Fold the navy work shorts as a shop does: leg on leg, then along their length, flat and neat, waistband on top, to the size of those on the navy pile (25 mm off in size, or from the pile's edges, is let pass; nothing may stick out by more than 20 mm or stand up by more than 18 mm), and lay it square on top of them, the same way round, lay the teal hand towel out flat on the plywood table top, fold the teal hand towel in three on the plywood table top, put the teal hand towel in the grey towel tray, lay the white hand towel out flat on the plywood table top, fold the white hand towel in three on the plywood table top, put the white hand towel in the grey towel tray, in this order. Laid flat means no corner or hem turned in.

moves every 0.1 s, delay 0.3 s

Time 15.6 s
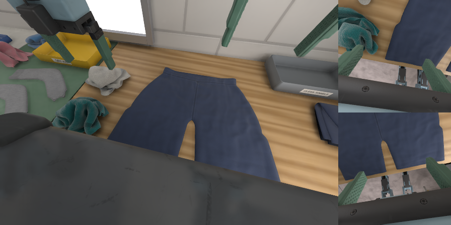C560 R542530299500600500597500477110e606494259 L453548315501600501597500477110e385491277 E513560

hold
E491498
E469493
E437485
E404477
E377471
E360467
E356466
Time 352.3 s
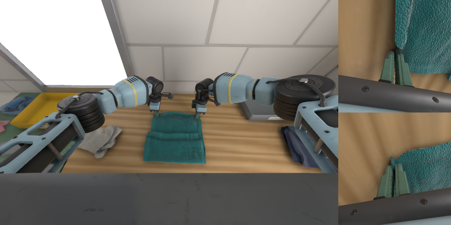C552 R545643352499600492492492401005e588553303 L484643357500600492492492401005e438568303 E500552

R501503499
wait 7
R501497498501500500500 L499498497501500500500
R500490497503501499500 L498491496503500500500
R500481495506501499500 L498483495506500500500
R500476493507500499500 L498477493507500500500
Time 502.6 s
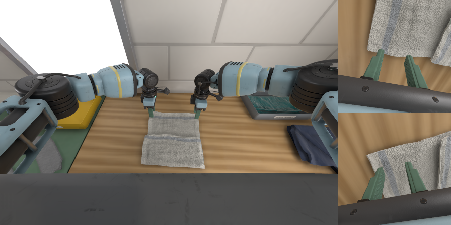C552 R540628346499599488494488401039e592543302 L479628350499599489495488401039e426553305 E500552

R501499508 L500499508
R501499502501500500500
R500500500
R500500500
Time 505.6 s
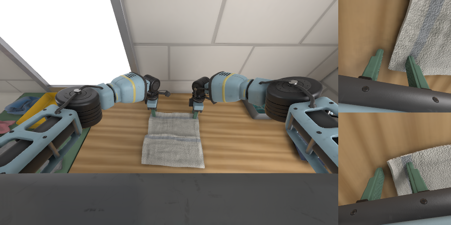C552 R541643355500600492494492400041e583555304 L480643361500600492495492400042e439563305 E500552

R500503496 L500503496
R500503496499500500495 L500503497500500500495
L500503497
R500503497500499500495 L499503497500500500495
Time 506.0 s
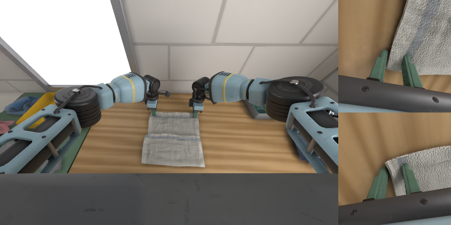C552 R541643355500600492494492400028e584555304 L480643360500600492494492401027e438563304 E500552

R500503497 L499503497
R500503497500500500496 L499503498500500500496
R500503497 L499503498
R501504497500500500493 L499504497500500501493
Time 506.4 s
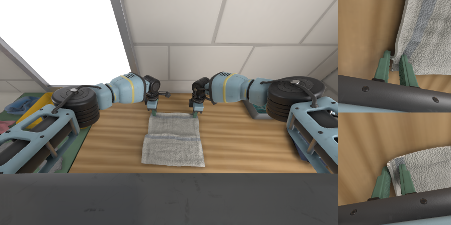C552 R541643354500600492494492401017e584555304 L480642358500600492494492401017e437562304 E500552

R501503495500500500493 L499503495500500501493
R501504495 L499504495
L499504496
R500503497 L499503498
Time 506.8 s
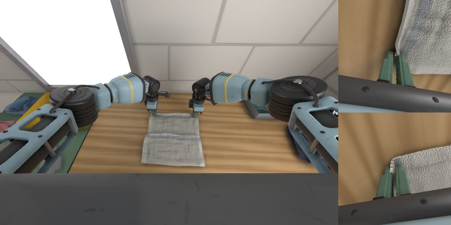C552 R541643353499600492494492400005e585554304 L480642358500600492494492400006e436562305 E500552

hold
hold
R501504499
hold
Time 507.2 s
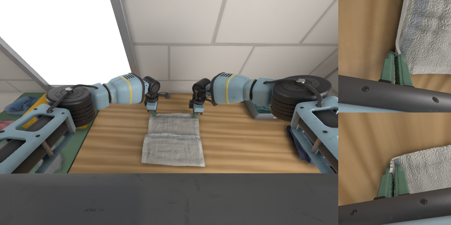C552 R541643352499600492494492400005e586554303 L480642356500600492494492400005e434562304 E500552

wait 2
R501497498501500499500 L499498498501500500500
R502490496503500499500 L498491497503500500500
R501481494505500499495 L498483495505500500500
R501475492506500499500 L498477493507500500500
R500474489506500499500 L498475489507500500500
